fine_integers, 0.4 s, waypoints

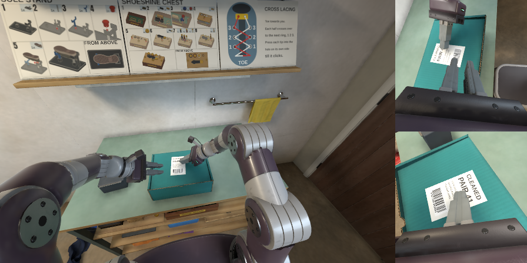R 480 -19 132, 24 73 -64, 95 -30 1, 0. L 381 84 225, 27 -71 -65, -93 -2 -37, 16. Base. Camera 25 -15 706, 76 -14 -64, -18 -98 0
48001,-1852,13168,-19870,-14610,-9402,0,38121,8428,22491,17210,-19807,11273,1623,0,0,0

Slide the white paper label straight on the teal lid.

43299,-1898,12915,-19868,-14632,-9291,45,38134,8424,22493,17220,-19808,11274,1623,6,3,-3
